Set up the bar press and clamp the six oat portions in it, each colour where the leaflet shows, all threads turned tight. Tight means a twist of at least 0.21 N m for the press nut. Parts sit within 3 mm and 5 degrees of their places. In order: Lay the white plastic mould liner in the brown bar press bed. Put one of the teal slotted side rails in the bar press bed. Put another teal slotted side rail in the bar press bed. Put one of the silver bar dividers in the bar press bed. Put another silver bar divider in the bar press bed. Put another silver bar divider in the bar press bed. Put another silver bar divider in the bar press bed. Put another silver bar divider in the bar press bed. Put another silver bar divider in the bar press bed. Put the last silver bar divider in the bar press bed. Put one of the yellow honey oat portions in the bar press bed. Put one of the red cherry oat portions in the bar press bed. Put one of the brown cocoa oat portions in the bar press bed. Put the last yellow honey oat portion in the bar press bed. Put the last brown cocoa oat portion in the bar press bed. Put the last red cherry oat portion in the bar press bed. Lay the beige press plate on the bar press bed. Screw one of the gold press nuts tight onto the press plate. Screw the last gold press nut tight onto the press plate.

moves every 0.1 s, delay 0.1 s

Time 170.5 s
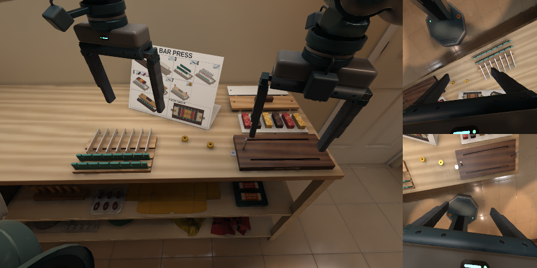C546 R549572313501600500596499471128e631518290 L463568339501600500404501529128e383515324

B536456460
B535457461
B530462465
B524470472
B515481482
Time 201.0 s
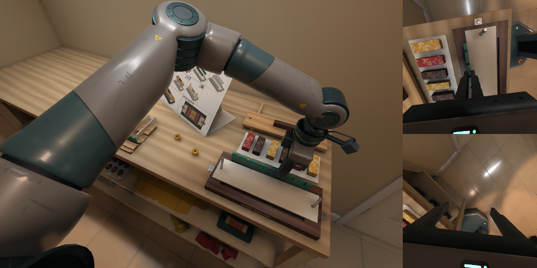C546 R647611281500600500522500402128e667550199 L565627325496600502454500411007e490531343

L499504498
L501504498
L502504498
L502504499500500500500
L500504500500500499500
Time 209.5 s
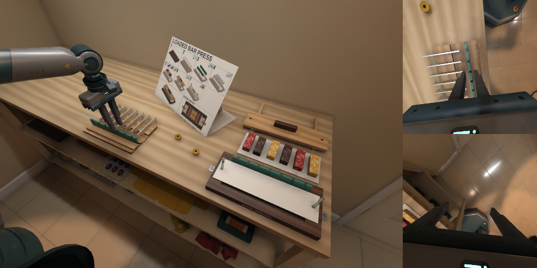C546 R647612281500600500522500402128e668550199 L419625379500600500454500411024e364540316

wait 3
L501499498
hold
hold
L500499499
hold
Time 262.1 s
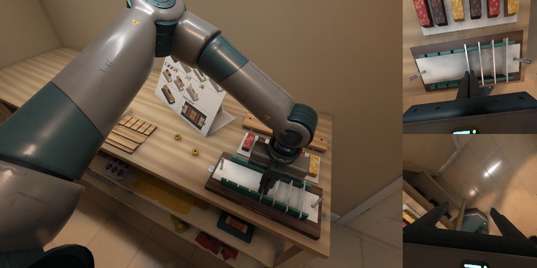C546 R647612281500600500522500402128e667550199 L549630313500600500589500455008e480524346

hold
hold
L499497499
L499484499e498489497
L495470502e491479496
L481458511
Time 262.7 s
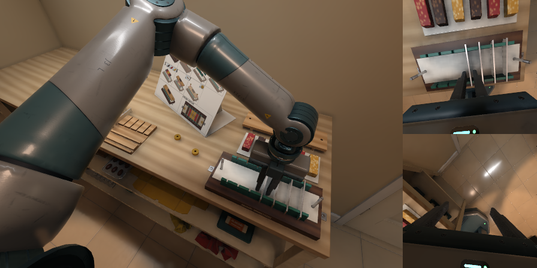C546 R647612281500600500522500402128e667550199 L549626313500600500589500455020e479521345

L464456521
L446467532
L433482539
L426493544
L424498545e416504505
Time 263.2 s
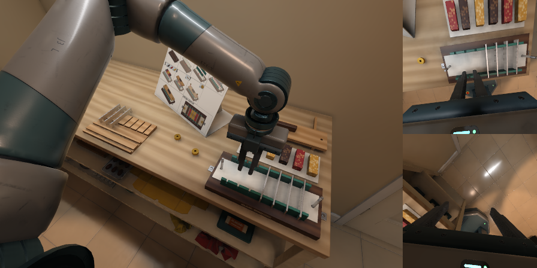C546 R647611281500600500522500402128e667550199 L530615326500600500589500454020e454514348

L424499545e417504499
L424500545
L423500545
L423500545
L423500545e425513482
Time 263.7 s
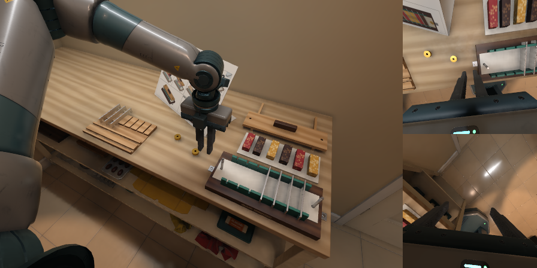C546 R647612281499600500522500402128e667550198 L500614344501600500589499454020e420518346

L423500545e430512478
L423500545
L423500546
L423500546
L423501546e452517475
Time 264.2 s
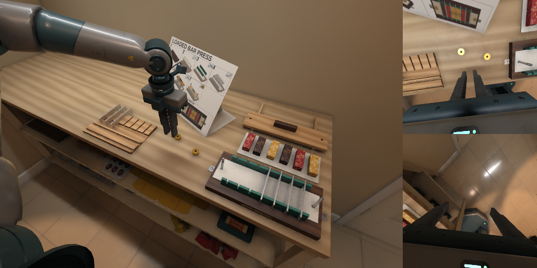C546 R647611281500600500522500402128e668550198 L467615365501600499589499454020e393524336

L423501546e459514476
L423500545e465514478
L423500545e470514480
L423500546e477512484
L424500546
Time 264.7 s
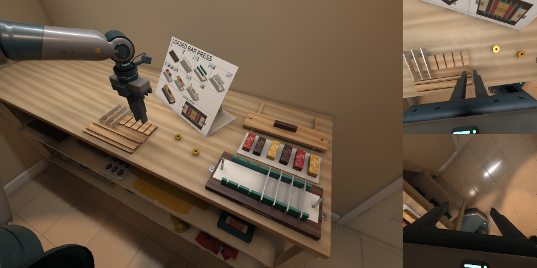C546 R647612281500600500522500402128e668550198 L440615381501600499589499454020e377530327

L426500545
L433502540
L443507534
L455517527
L467527520
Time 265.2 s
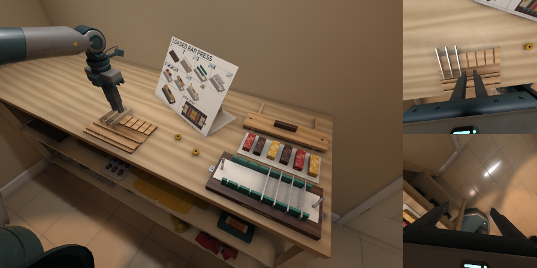C546 R647611281500600500522500402128e668550198 L414619398501600499589499455020e374535324

L480530513
L490526507e503516506
L496517503
hold
hold
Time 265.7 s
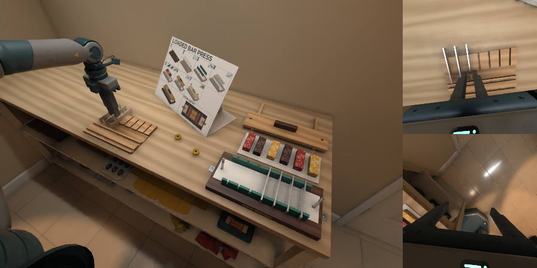C546 R647612281500600500522500402128e668550198 L410627400500600500589500455020e374540326

hold
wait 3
L501499498
hold
hold
hold
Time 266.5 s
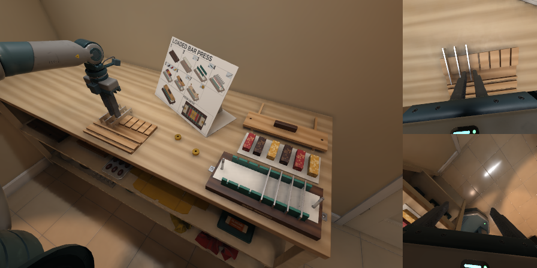C546 R647612281500600500522500402128e668550198 L410627400500600500589500455020e374540326

hold
L500509499
L500518499
L500523499
L500520499
L500513499
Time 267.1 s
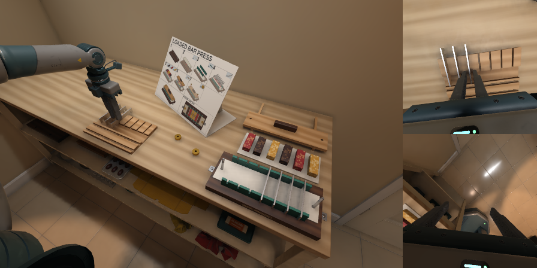C546 R647612281500600500522500402128e668550198 L410633400500600500589500454020e375543326

hold
hold
hold
L500499499500500500480
hold
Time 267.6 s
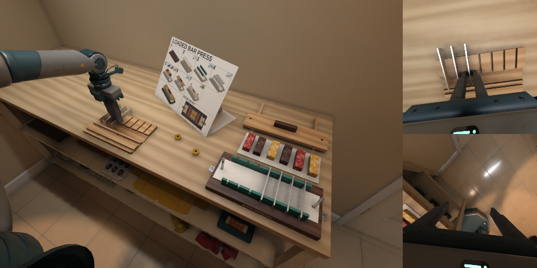C546 R647612281500600500522500402128e668550198 L410635400500600500589500455014e375543327

hold
hold
hold
hold
L500485499
L503471497
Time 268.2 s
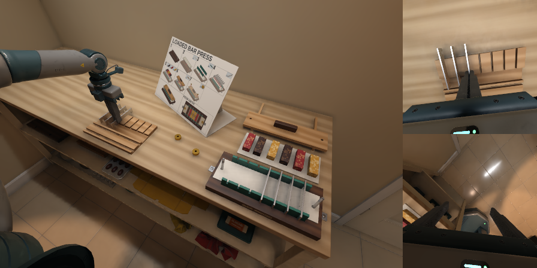C546 R647612281500600500522500402128e668550198 L411633400500600500589500454003e375543326

L519462487
L537463475
L555471464e504483501
L565480458e509483505
L570487454
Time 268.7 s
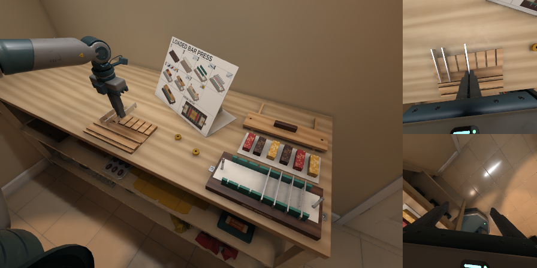C546 R647612281500600500522500402128e668550199 L428622390499600501589501455003e374537325

L572490453499500500500
L572491452
L573492452
L573492451e534485523
L573492451e540483525
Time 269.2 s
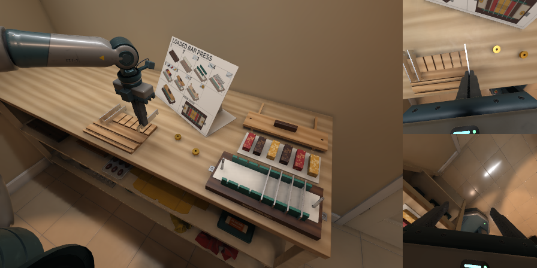C546 R647611281500600500522500402128e668550198 L454618373499600500589501455003e383532331

L573492451e547483527
L573492452e551483527
L573491452e557483527
L573491452e563483526
L573491452e568484524
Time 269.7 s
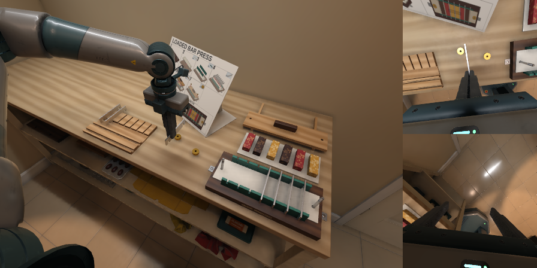C546 R647612281500600500522500402128e667550198 L486615353499600500589501455003e403524342

L572492452e572485521
L572492452e576486518
L572492452e579487514
L572491452e582488509
L571491453e582489504
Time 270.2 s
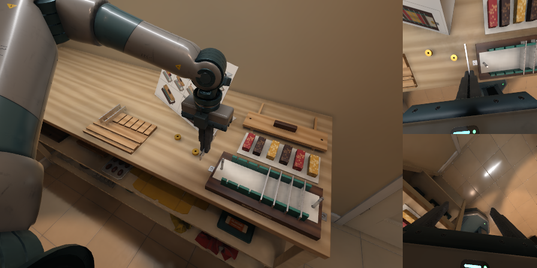C546 R647612281500600500522500402128e667550198 L512612336499600500589501455003e433518348

L567492456
L560494459
L551500465
L542507471
L531518478
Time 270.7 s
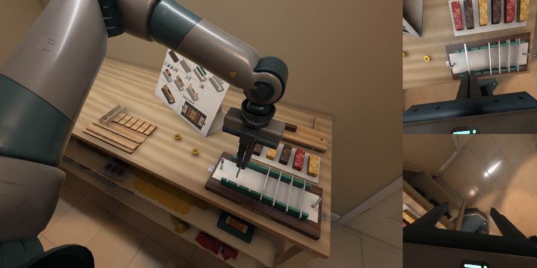C546 R647612281500600500522500402128e667550199 L535611321499600500589501455003e460516348

L522526484
L513528490
L506525494
L502516497
hold
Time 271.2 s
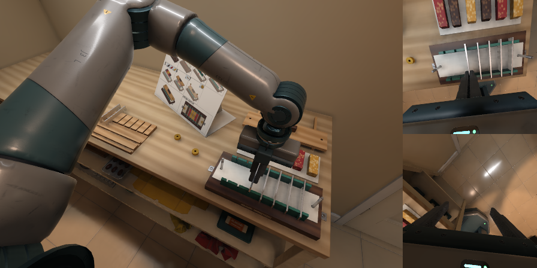C546 R647612281500600500522500402128e667550199 L541621317499600499589500455003e469522348

L499503499
hold
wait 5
L498499500
hold
hold
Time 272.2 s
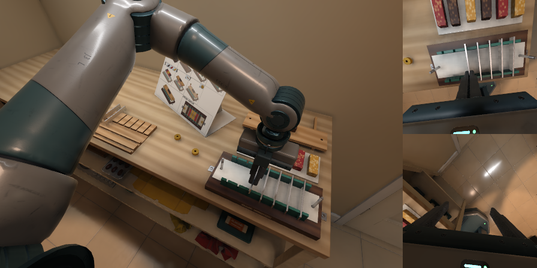C546 R647612281500600500522500402128e667550199 L541622317499600499589500455003e469523348

L498499500
L498500500
hold
L499501500
L499503500
L499507500e503502500
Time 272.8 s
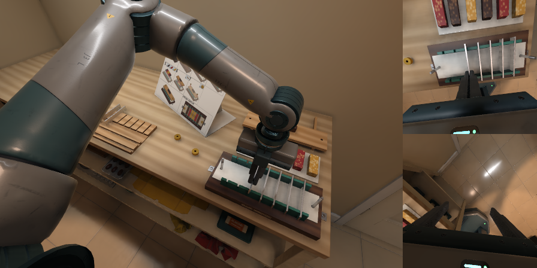C546 R647612281500600500522500402128e667550199 L541623317499600499589500455003e469523348

L499514499
L499519499
L499518499
L499514500
hold
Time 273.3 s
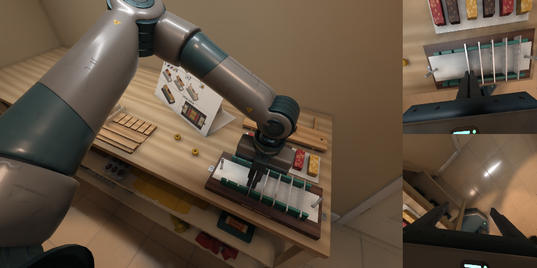C546 R647612281500600500522500402128e667550199 L541629317499600499589500455003e471526349

hold
hold
L498500499500500500517
hold
hold
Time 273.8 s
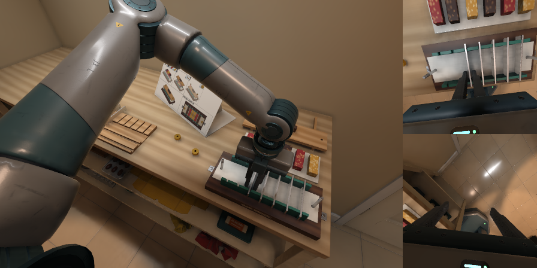C546 R647612281500600500522500402128e667550199 L541630317499600500589500455020e471527349

hold
L499497499
L498485500
L495470502
L481460511
L463458521
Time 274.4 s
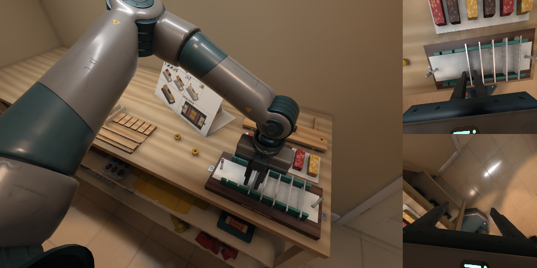C546 R647612281500600500522500402128e667550199 L541624318500600500589500455020e467522349

L445469533
L433482540e421492503
L427493544e417500501
L425498545e417503496
L424499545
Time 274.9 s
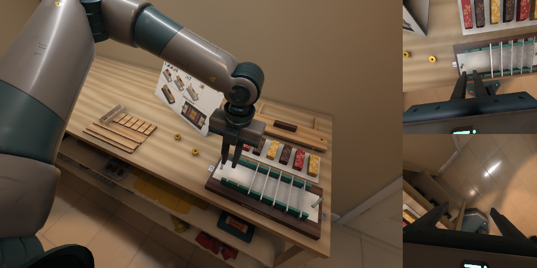C546 R647612281500600500522500402128e667550198 L519615332500600500589500455020e437519349

L424500545
L423500545
L423500545e425513479
L423500545e430513476
L423500545e436513474
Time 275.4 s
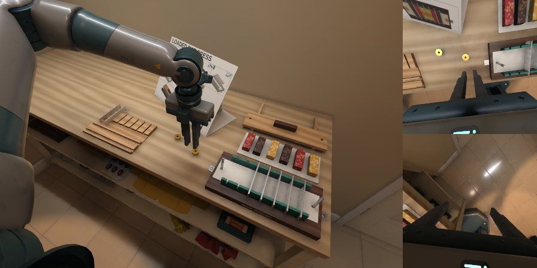C546 R647611281500600500522500402128e667550198 L486615352500600499589500454020e405524342

L424499546e442514473
L424500545e448515473
L424500545e453515473
L423500545e460514475
L423500546e466513477
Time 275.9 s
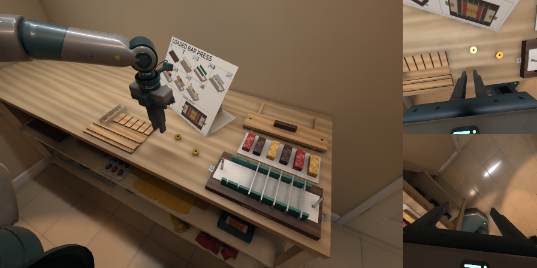C546 R647612281500600500522500402128e668550198 L456615371500600499589499454020e383530331

L424500546e472513480
L424500546e478513484
L424499546e483511487
L424499545e489509492
L426500544e494507496
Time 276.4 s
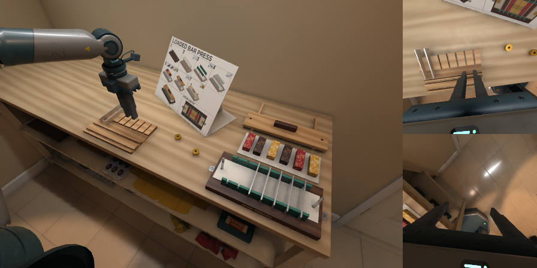C546 R647611281500600500522500402128e668550198 L427615389500600499589499454020e374534324

L433502540
L443506535
L455516528
L467526521
L480529513
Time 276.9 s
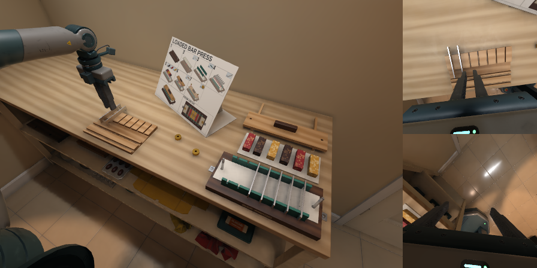C546 R647612281500600500522500402128e668550198 L404620403500600499589499455020e374538325

L490526507
L496517502
hold
hold
hold
